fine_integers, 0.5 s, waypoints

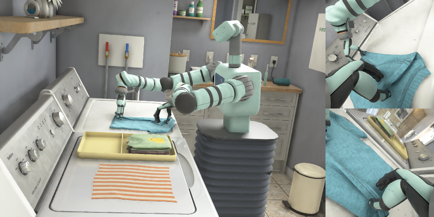R 595 -21 5, -1 -6 -100, 17 98 -6, 31, tips 13 17 104, 18 61 105, 4 62 105. L 378 27 5, 0 0 -100, -90 43 0, 31, tips 13 -18 105, 18 -62 105, 4 -62 105. Base. Camera 578 1731 529, -11 -96 -26, -99 9 8
59496,-2089,537,-2707,-31244,905,3148,1265,1746,10445,1775,6149,10548,374,6158,10548,37791,2679,525,16767,-26539,61,3140,1250,-1772,10457,1784,-6176,10540,378,-6168,10548,0,0,0

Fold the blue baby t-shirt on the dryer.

60344,-519,450,-2722,-31343,-1561,3207,1274,1736,10464,1771,6169,10549,378,6171,10544,37995,2604,543,17070,-26323,53,4179,1252,-1220,10454,1782,-6702,10529,380,-6695,10541,33,-1,0
